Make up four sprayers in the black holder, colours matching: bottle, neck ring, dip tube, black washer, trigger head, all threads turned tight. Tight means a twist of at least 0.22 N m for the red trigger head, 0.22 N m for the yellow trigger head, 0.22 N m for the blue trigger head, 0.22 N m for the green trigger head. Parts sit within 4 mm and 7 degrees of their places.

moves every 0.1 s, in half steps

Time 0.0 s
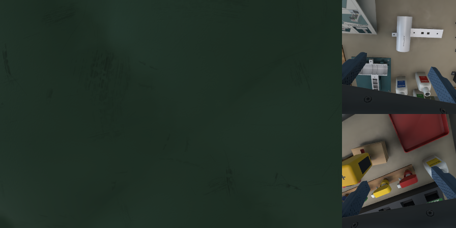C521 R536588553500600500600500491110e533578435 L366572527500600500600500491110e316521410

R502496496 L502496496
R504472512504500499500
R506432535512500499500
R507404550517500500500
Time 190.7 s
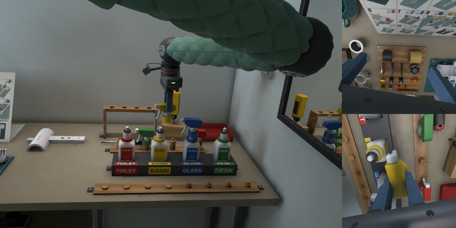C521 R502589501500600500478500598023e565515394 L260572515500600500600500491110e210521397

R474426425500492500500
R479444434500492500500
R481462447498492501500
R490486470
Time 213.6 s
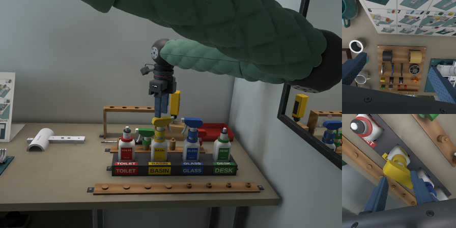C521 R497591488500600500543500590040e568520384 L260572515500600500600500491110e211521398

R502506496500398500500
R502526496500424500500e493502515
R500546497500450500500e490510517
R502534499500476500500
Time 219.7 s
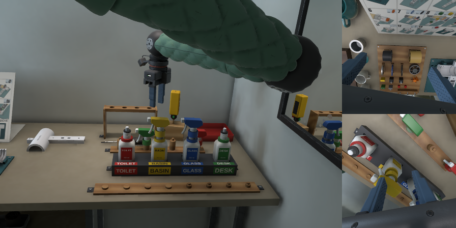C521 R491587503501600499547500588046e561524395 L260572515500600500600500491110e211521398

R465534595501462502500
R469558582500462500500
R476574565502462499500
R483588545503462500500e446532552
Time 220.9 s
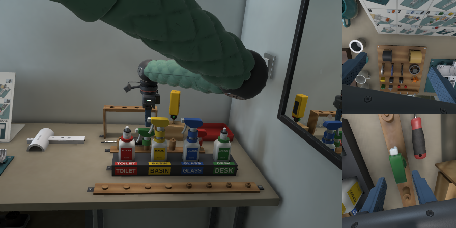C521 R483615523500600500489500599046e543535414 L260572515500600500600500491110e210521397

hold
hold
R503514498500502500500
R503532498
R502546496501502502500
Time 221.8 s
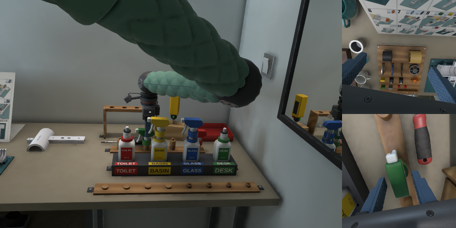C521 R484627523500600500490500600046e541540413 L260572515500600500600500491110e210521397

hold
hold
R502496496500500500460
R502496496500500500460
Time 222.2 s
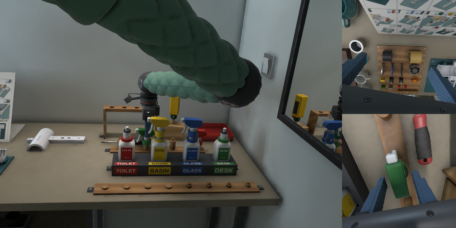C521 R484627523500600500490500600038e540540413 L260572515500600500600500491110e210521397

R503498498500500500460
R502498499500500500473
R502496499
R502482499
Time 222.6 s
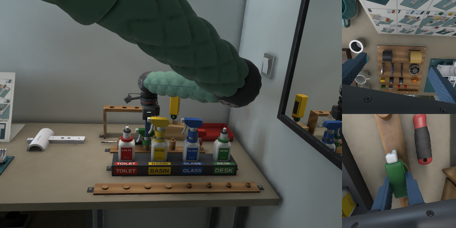C521 R484627523500600500490500600023e540540413 L260572515500600500600500491110e210521397

R503462498
R511434495
R525414489500498500500e521462502
R547412486500494500500
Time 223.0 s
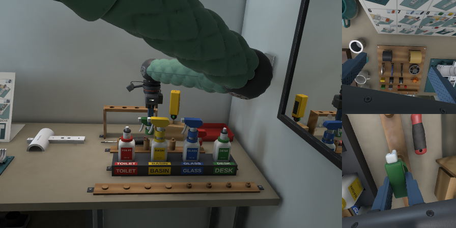C521 R488612522500600500489500599023e545534412 L260572515500600500600500491110e210521397

R566418481498494501500
R581430482498496501500
R591438488500496500500
R596444492500494500500
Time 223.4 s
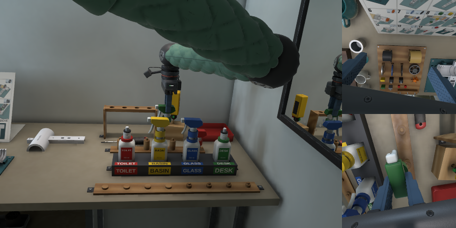C521 R506597519500600500485500599023e555525405 L260572515500600500600500491110e210521397

R596448492500494500500
R597452491500496500500
R599454487500496500500e523468483
R597456481500494500500
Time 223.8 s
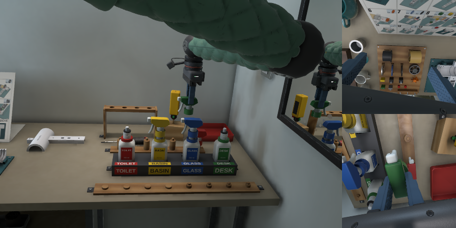C521 R527587518500600500481500598023e563517397 L260572515500600500600500491110e210521397

R599458472500494500500
R595464460500494500500
R588466448
R581472431500496500500
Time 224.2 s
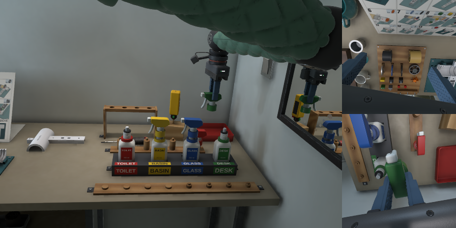C521 R545580510500600500478500598023e570510386 L260572515500600500600500491110e210521397

R568478423500494500500
R548490430500494500500
R527502445500496500500
R513508471500496500500
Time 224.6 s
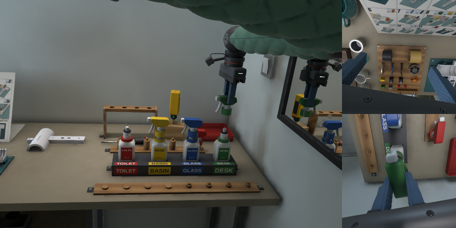C521 R557578495500600500474500596023e577504371 L260572514500600500600500491110e210521397

R505510489
R499508498
R499504498
hold
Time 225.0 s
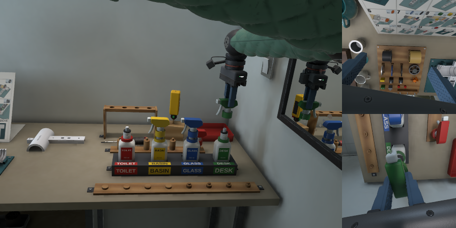C521 R557581495500600500473500596023e577504370 L261572515500600500600500491110e211521398

hold
hold
hold
hold
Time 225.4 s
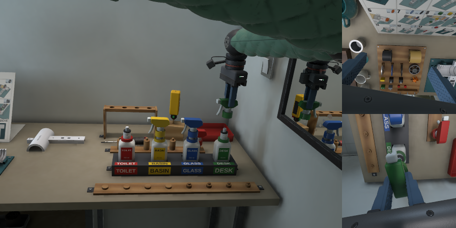C521 R557580494500600500473500596023e577504370 L260572515500600500600500491110e211521398

hold
R497498500
R496498501
hold
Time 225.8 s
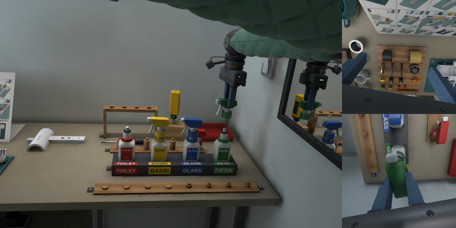C521 R557581495500600500473500596023e577504371 L260572515500600500600500491110e211521398

hold
hold
R500514497
R500536497e491514522
R498550497
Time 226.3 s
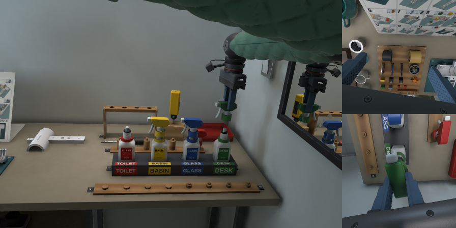C521 R557585495500600500473500596023e576505371 L260572515500600500600500491110e211521398

R499552498
R500542497
R500524497
R499514496
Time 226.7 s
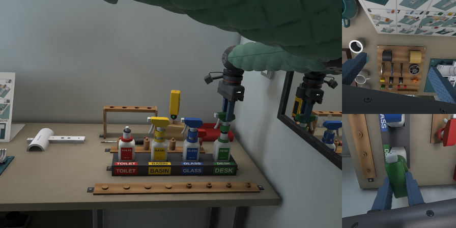C521 R557595495500600500473500596023e575508372 L261572515500600500600500491110e211521398

R499510496
R500506497
R500504497
R500504497
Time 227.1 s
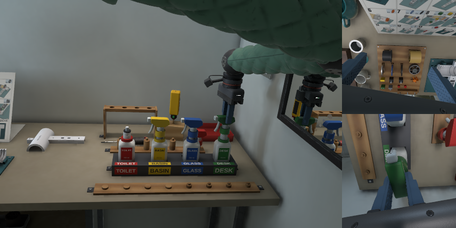C521 R557597495500600500473500596023e575509373 L260572515500600500600500491110e211521398

R499504498
R499502498
hold
hold
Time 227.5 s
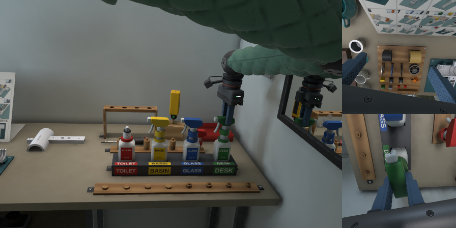C521 R557598495500600500473500596023e575509373 L260572515500600500600500491110e211521398

R500498497500524500500
R500498497500554500500
R499498498500580500500
R499498498500598500500
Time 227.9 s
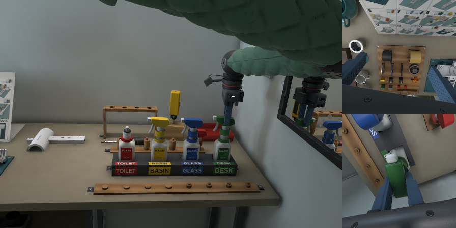C521 R557598495500600500519500598023e575510373 L260572515500600500600500491110e211521398

R499498498500606500500e493510515
R499498498500608500500
R499498498502608499500
R499498498502610499500
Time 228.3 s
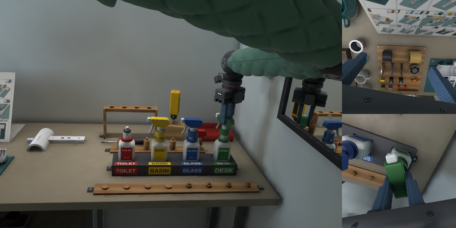C521 R557598495500600500585500553023e574511372 L260572515500600500600500491110e211521398

R499498498500610500500
R499498498501610502500e492512513
R500498497503608500500
R500498497503610500500
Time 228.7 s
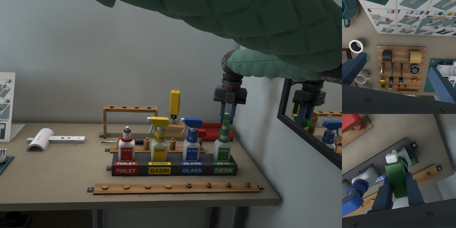C521 R557598495500600500596500472023e574513372 L260572515500600500600500491110e211521398

R499498498500608500500
R500498500500610500500
R499498498500612500500e492514513
R500498497503604500517
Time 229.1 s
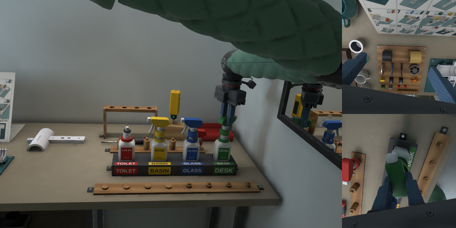C521 R557598495500600500544500410023e574515372 L260572515500600500600500491110e211521398

R500498497502564499500
R500498497500522500500
hold
R499492498501498502500
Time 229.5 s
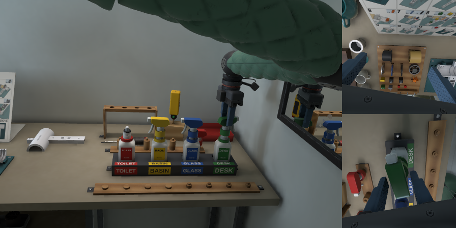C521 R557598495500600500527500404040e574515371 L260572515500600500600500491110e211521398

R499468498500484500500
R499446498502464499500
R499456498502432499500
R499482496500406500500
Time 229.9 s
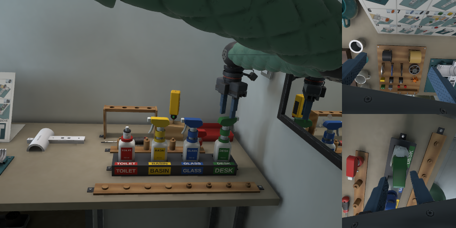C521 R557590495500600500561500421040e575512370 L260572515500600500600500491110e211521398

R499494498498396501500e496498518
R500496500500394500500
R500498500500394500500
R500498497500394500500
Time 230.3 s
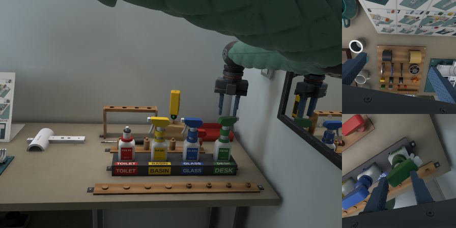C521 R557590495500600500599500490040e575510371 L260572515500600500600500491110e211521398

R499496496500392500500
R499496496500394500500e496496518
R500496497500394500500
R500496497500392500500
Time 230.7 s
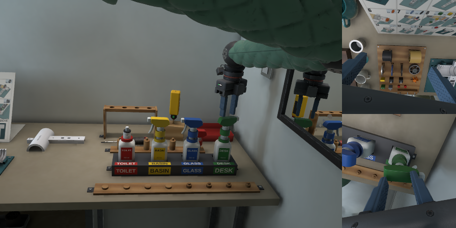C521 R557590495500600500576500565040e575508371 L260572515500600500600500491110e210521398

R499498498500394500500
R499498498500392500500
R500500497500394500500
R500506497500398500500
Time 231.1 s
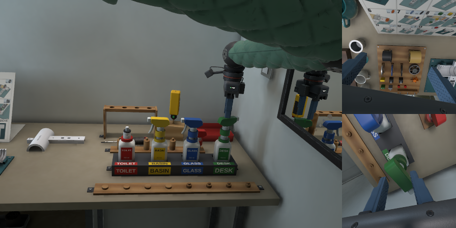C521 R557590495500600499515501599040e575508372 L260572515500600500600500491110e211521398

R500526497500422500500
R498544497500452500500e489516523
R498534497502476499500e491512522
R499510498502496499460e492512516
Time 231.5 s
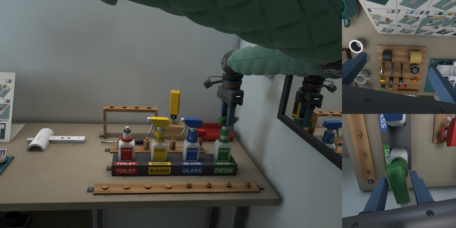C521 R557598495500600500474500596040e575509373 L260572515500600500600500491110e211521398

R499500498501524502500
R499498498501550502500
R500496497500578500500
R499496498500598500500
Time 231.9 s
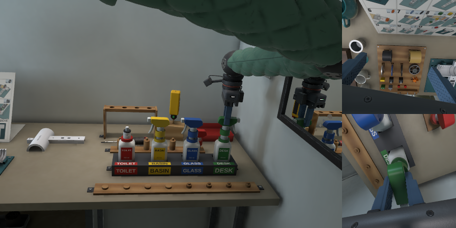C521 R557598495500600500519500598023e575511372 L260572515500600500600500491110e210521398

R499498498500608500500
R499498498500610500500e493510518
R500498497500610500500
R500496497500610500500
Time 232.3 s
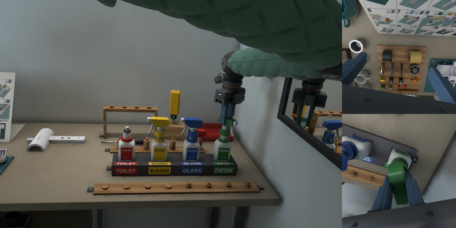C521 R557598495500600500585500552023e574512372 L260572515500600500600500491110e211521398

R499496498500608500500
R499496498500608500500
R500498497500610500500
R500498497500610500500e492514513
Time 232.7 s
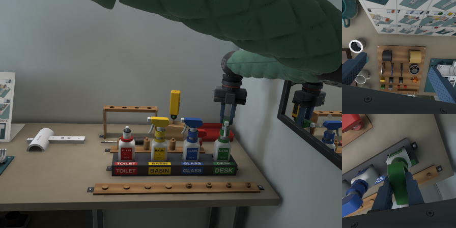C521 R557598495500600500596500471023e574514372 L260572515500600500600500491110e211521398

R499496498500610500500
R498496497500608500500
R498498497501608502500
R500498497501600502517
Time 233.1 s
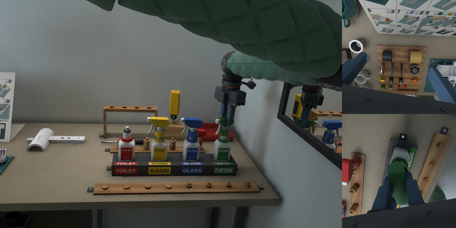C521 R557598495500600500545500411023e574516371 L260572515500600500600500491110e211521398

R499496498501564502500e492510513
R499496498501522502500
R499498498500504500500
R499494498500498500500
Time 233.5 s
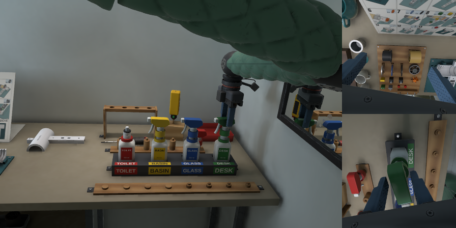C521 R557599495500600500527500404040e573516371 L260572515500600500600500491110e211521398

R499468498500484500500
R500446497500464500500
R500456497500432500500
R499480496500406500500
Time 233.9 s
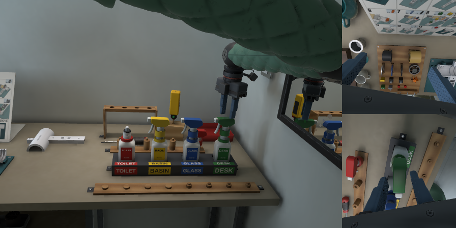C521 R557591495500600500561500421040e575513371 L260572515500600500600500491110e211521398

R498494497500396500500
R499498498500392500500e496498518
R500498500500392500500
R502496499500392500500
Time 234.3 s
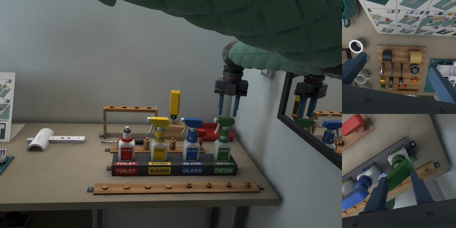C521 R557591495500600500598500479040e575511371 L260572515500600500600500491110e211521398

R499498496500394500500
R498498497500392500500
R499496498500392500500
R499496498500394500500e496498518
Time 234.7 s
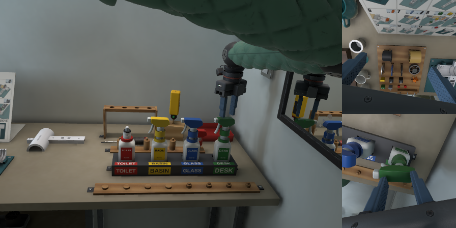C521 R557591495500600500575500566040e575510371 L260572515500600500600500491110e211521398

R500496497500394500500
R500496497500396500500
R500498497500394500500
R500506497500396500500
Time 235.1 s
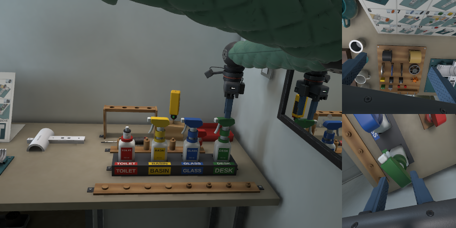C521 R557591495500600500515500599040e575509371 L260572515500600500600500491110e211521398

R500528497500424500500
R498544497500452500500
R499534498500476500500
R500512500
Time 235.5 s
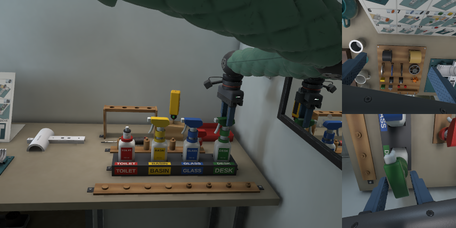C521 R557598495500600499473501596040e574511373 L260572515500600500600500491110e211521398

R499498498502498499500
Re495502514
R499496496
hold
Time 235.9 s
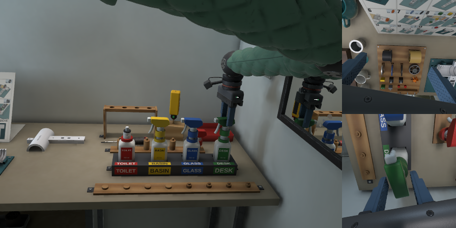C521 R557598495500600500473500596040e575510373 L260572515500600500600500491110e210521398

hold
hold
R499498498500526500460
R499498498500554500500
R500498497500580500500
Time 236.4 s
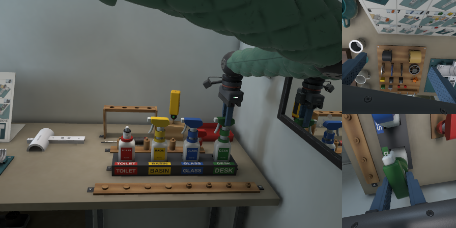C521 R557599495500600500492500600024e574511373 L260572515500600500600500491110e211521398

R500496497500598500500
R499496498500610500500e492512513
R499496498500608500500
R499496498500610500500
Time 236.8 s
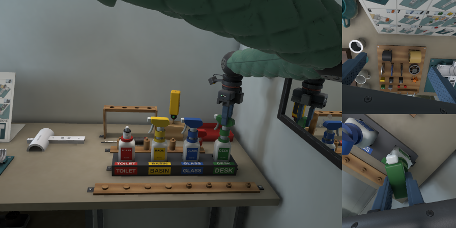C521 R557598495500600499565500576023e574512373 L260572515500600500600500491110e211521398

R500498497502610499500
R500498497502608499500e494512512
R500498497501610502500
R499496498501610502500
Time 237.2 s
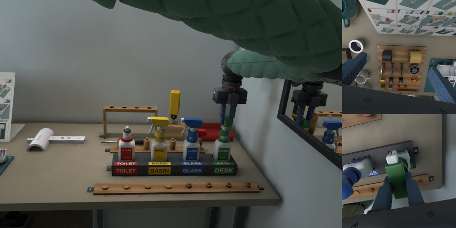C521 R557599495500600500600500503023e574514372 L260572515500600500600500491110e211521398

R499496498500610500500
R499496498500610500500
R499498498502610499500e491514512
R499498498502610499500
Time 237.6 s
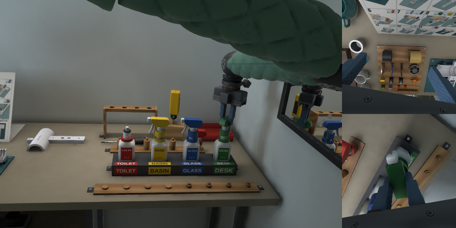C521 R557599495500600500570500428023e573516371 L260572515500600500600500491110e211521398

R499496498500604500517
R499498498501564502500
hold
R500496497
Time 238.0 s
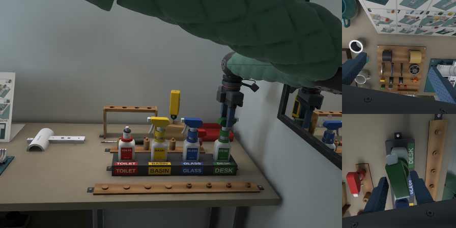C521 R557599495500600500527500404040e573517371 L260572515500600500600500491110e211521398

R500490497502498499500
R499468498502484499500
R499448498500464500500
R500456497500432500500
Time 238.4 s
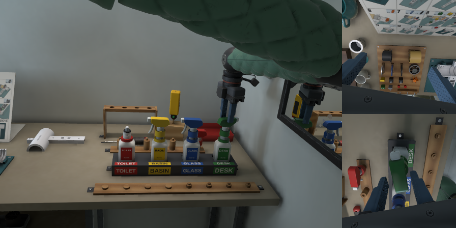C521 R557595495500600500535500406040e574514370 L261572515500600500600500491110e211521398

R499480496500406500500e499492516
R499494498500396500500e497496520
R499498498500394500500
R499498498500392500500
